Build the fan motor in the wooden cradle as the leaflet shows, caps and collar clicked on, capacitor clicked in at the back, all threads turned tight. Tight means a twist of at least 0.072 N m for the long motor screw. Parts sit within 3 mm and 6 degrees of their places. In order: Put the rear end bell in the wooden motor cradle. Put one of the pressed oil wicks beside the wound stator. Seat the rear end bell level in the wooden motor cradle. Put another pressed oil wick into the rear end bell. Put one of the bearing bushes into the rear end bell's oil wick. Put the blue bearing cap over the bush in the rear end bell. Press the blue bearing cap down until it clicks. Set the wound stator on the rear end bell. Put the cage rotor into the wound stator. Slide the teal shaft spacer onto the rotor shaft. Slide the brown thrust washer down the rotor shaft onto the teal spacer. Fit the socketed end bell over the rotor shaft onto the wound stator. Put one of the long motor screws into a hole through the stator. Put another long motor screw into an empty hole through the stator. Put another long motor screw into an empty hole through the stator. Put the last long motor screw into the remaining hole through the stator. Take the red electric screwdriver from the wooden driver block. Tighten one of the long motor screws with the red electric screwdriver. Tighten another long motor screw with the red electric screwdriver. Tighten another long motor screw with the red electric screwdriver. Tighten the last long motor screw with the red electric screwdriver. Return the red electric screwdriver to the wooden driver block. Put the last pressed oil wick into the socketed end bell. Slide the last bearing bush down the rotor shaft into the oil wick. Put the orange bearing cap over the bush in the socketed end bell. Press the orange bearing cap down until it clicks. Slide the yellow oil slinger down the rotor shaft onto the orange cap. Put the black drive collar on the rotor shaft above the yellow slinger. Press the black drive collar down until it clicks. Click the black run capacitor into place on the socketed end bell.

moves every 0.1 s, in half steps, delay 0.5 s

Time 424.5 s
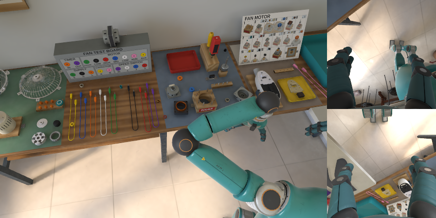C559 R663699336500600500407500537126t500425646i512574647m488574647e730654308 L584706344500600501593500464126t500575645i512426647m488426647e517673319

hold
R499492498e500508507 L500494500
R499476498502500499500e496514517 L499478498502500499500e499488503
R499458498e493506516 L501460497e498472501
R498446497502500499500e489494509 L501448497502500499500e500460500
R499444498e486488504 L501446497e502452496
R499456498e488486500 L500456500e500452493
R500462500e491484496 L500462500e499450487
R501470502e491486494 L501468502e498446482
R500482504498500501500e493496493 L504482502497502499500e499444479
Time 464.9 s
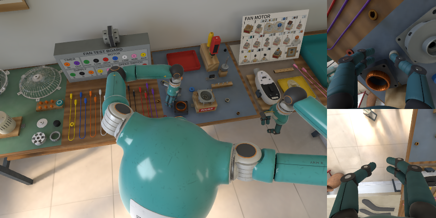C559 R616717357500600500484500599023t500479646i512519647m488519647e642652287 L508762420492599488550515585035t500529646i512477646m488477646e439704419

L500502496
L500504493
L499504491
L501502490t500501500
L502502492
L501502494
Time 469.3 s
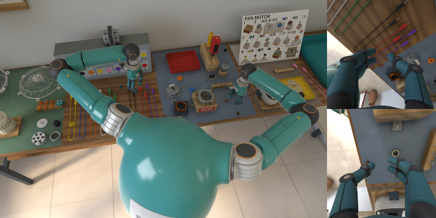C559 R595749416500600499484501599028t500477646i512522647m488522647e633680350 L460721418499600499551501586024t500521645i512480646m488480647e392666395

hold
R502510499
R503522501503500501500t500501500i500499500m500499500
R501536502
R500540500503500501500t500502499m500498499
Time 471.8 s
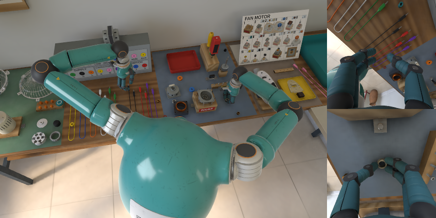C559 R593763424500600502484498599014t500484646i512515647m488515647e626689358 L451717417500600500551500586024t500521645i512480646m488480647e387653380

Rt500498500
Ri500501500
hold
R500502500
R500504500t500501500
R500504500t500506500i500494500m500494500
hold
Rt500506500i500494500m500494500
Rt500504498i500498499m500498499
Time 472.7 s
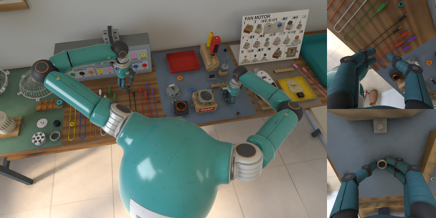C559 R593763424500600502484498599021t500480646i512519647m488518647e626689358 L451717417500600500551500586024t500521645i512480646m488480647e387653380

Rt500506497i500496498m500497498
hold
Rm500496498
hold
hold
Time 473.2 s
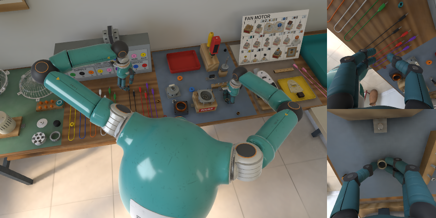C559 R593763424500600502484498599016t500483647i512516648m488516648e626689358 L451717417500600500551500586024t500521645i512480646m488480647e387653380

R500484500
R497464499
R493432500
R485410498e504450502
R468400494e497444507
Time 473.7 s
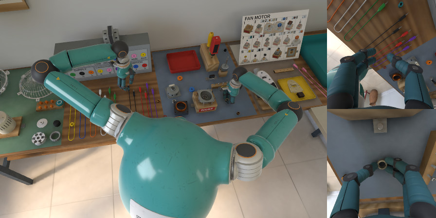C559 R593763424500600502484498599015t500484646i512516647m488515647e626689358 L451717417500600500551500586024t500521645i512480646m488480647e387653380

R449408489498500501500e490452514
R424428488
R406454485
R396472484
R398490483
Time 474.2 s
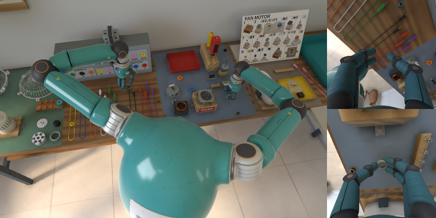C559 R591750424500600503484497599014t500484646i512516647m488515646e627682358 L451717417500600500551500586024t500521645i512480646m488480647e387653380

R418522485
R444550490498498501500
R474562495 L500500500
R493556500e495524503
R498542501
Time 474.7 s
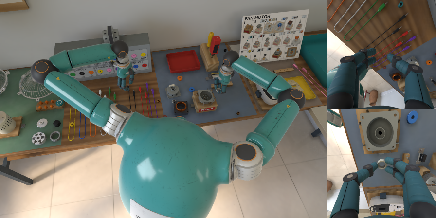C559 R570733421500600502484498599014t500484646i512516647m488515646e620674365 L451717417500600500551500586024t500521645i512480646m488480647e387653380

R500528500
R499520498
Ri500499500m500498499
hold
hold
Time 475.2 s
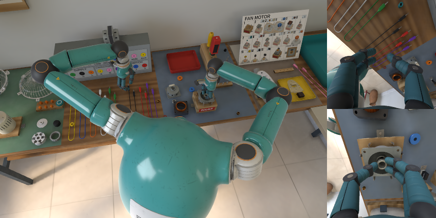C559 R557744419499600502483498599014t500484646i512516647m488515646e614681370 L451717417500600500551500586024t500521645i512480646m488480647e387653380

R498510497
R495504496496500498500
R495510496
R495520496
R495536496
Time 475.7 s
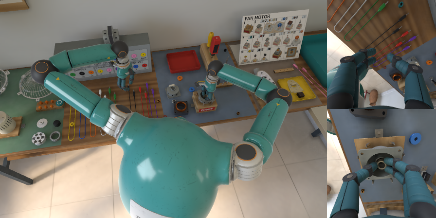C559 R557746419498600503484496599014t500483646i512513645m488515646e615681369 L451717417500600500551500586024t500521645i512480646m488480647e387653380

R495550496
R497554495
R496558493t500505499i500500501m500498500
R499502506500500500500t500501500i500501501m500500501
Rt500499500i500501500m500501500
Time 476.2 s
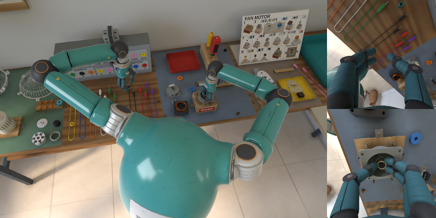C559 R557746419499600504485496599014t500483646i512513645m488515646e615681369 L451716417500600500551500586024t500521645i512480646m488480647e387653380

Rt500499500 L500496504
hold
Ri500502501
Rt500503500i500502501
Rt500502499i500507503m500498501
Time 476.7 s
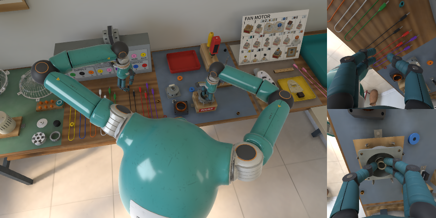C559 R558746420496600507485493599014t500482646i512513645m488515646e616682368 L451717417500600499551501586024t500521645i512480646m488480647e387653380

hold
R499506503
Ri500505502m500501500
Rt500506498i500502501m500499499
Rm500498499
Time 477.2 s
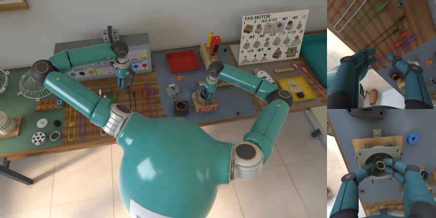C559 R557746420497600506485493599016t500480646i512511644m488514645e616682368 L451717417500600500551500586024t500521645i512480646m488480647e387653380

R499504503
R498498501
R499490503t500505499
R499478503
R500468500t500503499i500498500
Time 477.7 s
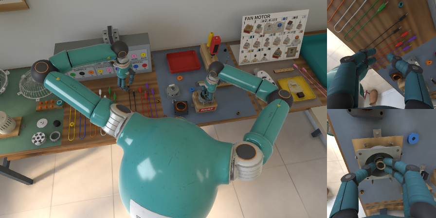C559 R558746420497600506485493599015t500480645i512512644m488513646e616682368 L451717417500600500551500586024t500521645i512480646m488480647e387653380

R500464500t500503499
R500468500i500497499
R500478500t500502499i500498499m500498499
R500486500
hold
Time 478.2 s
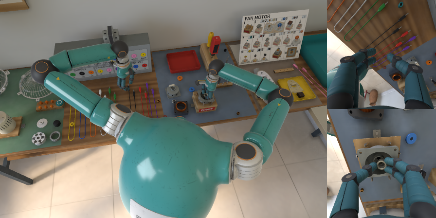C559 R557743420497600506485493599015t500482645i512515645m488514646e616681369 L451717417500600500551500586024t500521645i512480646m488480647e387653380

hold
hold
hold
hold
R500502500
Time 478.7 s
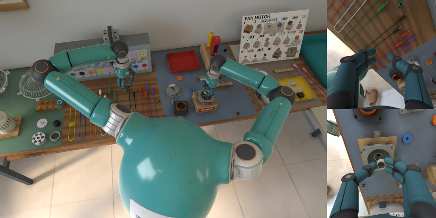C559 R557736420497600506485493599015t500481645i512514645m488514646e616677369 L451717417500600500551500586024t500521645i512480646m488480647e387653380

hold
R502502499
hold
R500502500
R500500500 Lt500501500i500499500m500499500
R502490496 L508502502
R508476490 L521504503t500503500i500497500m500497500
R529470470497500499500e529476475 L542506507498506501500t500503500i500497500m500497500
R556472446e552474451 L560508510498512501500
R573476431497500499500 L573508511498516501500t500504500i500496500m500496500
R577480424497500499500 L575508510497518502500t500502500i500498500m500497500
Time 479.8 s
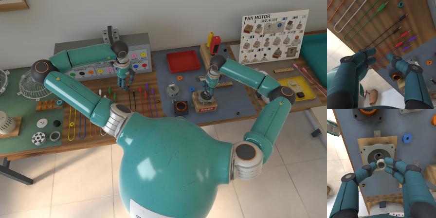C559 R557737420497600506485494599015t500481645i512514645m488514646e616677369 L451717417500600500551500586024t500521645i512480646m488480647e387653380

R576482422 L575510510497518502500t500505500i500495500m500494500
R575482423496500498500 L575510510497518502500t500502500i500498500m500498500
R573482424 L574510509498518504500t500506500i500494500m500494500e572522559
R574482421 L574510509498518504500t500502500i500497500m500498500e574506551
R574482419497500499500 L575510508498520501500t500507500i500493500m500493500e572498545
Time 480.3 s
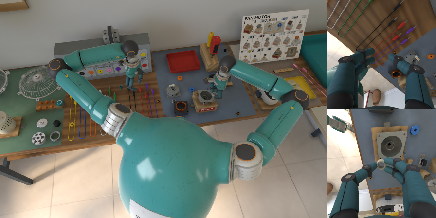C559 R568730410498600505485495599015t500481645i512514645m488514646e626672359 L464718419500600499557501582031t500525645i512476647m488477647e394667396

R574482421494500499500 L573510504498520501500t500502500i500498500m500498500e573498537
R571482421 L573510504497518502500t500507500i500493500m500493500e576502535
R571480421497500499500 L574506506497518502500t500502500i500498500m500498500e577490530
R571484421497500499500 L575512503497518502500t500507500i500493500m500493500e577494525
R569482422496500498500 L575508503498518501500t500502500i500498500m500498500e578498520
